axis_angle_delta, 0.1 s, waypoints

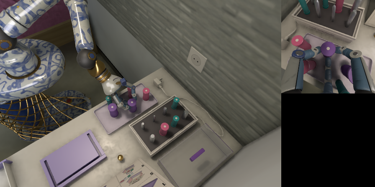R 541 -252 54, 55 -43 -72, -81 -46 -35, 34, tips 0 -27 146, 22 14 146, -18 11 144. Base. Camera 543 -632 749, 6 52 -85, 99 -13 0

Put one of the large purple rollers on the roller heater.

position: 0.7 -0.3 4.4; rotation: 0.04 0.30 0.95 0.6; gripper: 1.9; thumb: 0.0 0.5 -0.1; index: -0.4 -0.6 -0.2; middle: 0.2 -0.1 0.0
base: 0.0 0.1 0.0
